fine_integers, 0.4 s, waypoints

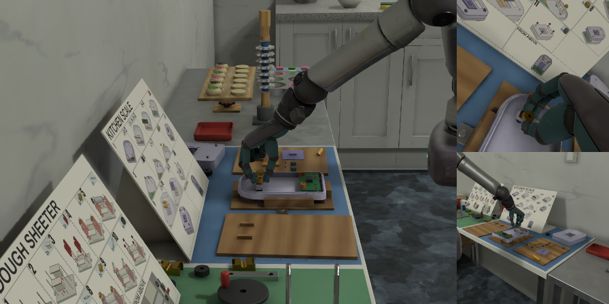R 515 197 58, 0 0 -100, 97 24 0, 11, tips 15 33 125, 24 59 125, 7 59 125, -10 42 57, -22 41 52. Base. Camera 60 1636 641, 33 -89 -33, -94 -34 -2
51478,19721,5832,19316,24756,-47,1127,1468,3265,12490,2377,5922,12534,664,5863,12484,-975,4246,5719,-2158,4118,5185,0,0,0

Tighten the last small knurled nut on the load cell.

51665,19878,5776,10117,29745,-114,2464,1463,2707,12449,2378,6539,12543,664,6528,12495,-970,4089,6046,-2187,4052,5401,7,-12,0
